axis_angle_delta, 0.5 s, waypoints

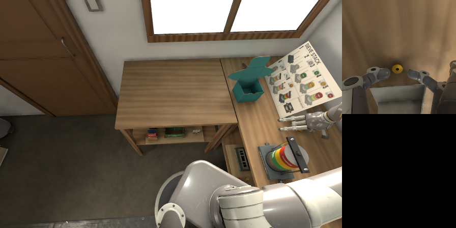R 714 -308 22, 9 4 -99, -37 93 1, 40, tips 0 -33 158, 30 124 157, 0 31 160, -30 123 159. Base. Camera -4 190 875, 41 24 -88, 51 -86 0

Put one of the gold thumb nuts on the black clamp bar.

position: 0.0 -0.2 -1.1; rotation: -1.00 0.08 0.02 0.6; gripper: 2.5; thumb: 0.0 0.7 0.0; index: 0.0 0.0 0.0; middle: 0.0 -0.9 0.0; ring: 0.0 0.3 -0.3
base: 0.0 0.0 0.0
